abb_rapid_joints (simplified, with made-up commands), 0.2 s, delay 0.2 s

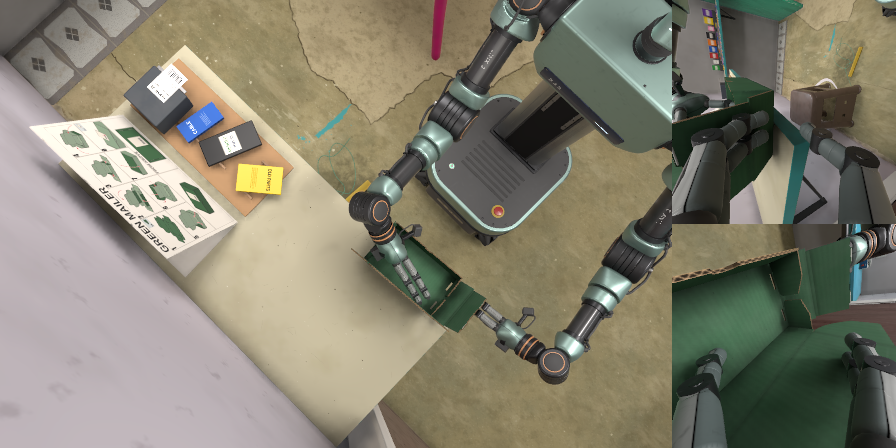R joints 39 -9 68 42 -91 -63, 632 18 935, 13 77 -63, 19 60 77, 126, tips 0 -74 146, 12 74 146, -12 74 147. L joints 26 19 70 79 -94 -85, 561 181 877, 8 -88 -47, -4 47 -88, 34, tips 0 26 145, 12 -25 147, -12 -25 146. Torso joints 690. Base. Camera 793 -78 2337, -9 -9 -99, -72 70 0
T_ROB_R: MoveAbsJ [39.5,-9.3,68.1,41.8,-91.5,-63.0], v10, fine, tool0;
T_ROB_R: g_MoveTo 126.1;
T_ROB_R: Set_thumb [0.0,-74.2,145.9];
T_ROB_R: Set_index [11.5,74.0,146.5];
T_ROB_R: Set_middle [-11.5,74.0,146.9];
T_ROB_L: MoveAbsJ [25.7,18.9,69.9,79.3,-94.2,-84.8], v10, fine, tool0;
T_ROB_L: g_MoveTo 33.8;
T_ROB_L: Set_thumb [0.0,26.3,145.2];
T_ROB_L: Set_index [11.5,-24.6,146.5];
T_ROB_L: Set_middle [-11.5,-24.7,146.4];
Set_torso [690.4];
Set_base [0.0,0.0,0.0];

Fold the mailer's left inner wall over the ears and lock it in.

T_ROB_R: MoveAbsJ [38.9,-8.7,66.4,43.3,-90.0,-64.3], v50, fine, tool0;
T_ROB_R: Set_thumb [0.0,-92.2,136.8];
T_ROB_R: Set_index [11.5,73.9,146.8];
T_ROB_R: Set_middle [-11.5,75.1,146.0];
T_ROB_L: MoveAbsJ [26.1,17.8,71.6,78.3,-94.4,-82.7], v40, fine, tool0;
T_ROB_L: g_MoveTo 35.8;
T_ROB_L: Set_thumb [0.0,26.4,145.2];
T_ROB_L: Set_index [11.5,-25.8,146.5];
T_ROB_L: Set_middle [-11.5,-26.0,146.4];
Set_base [0.0,0.1,0.0];
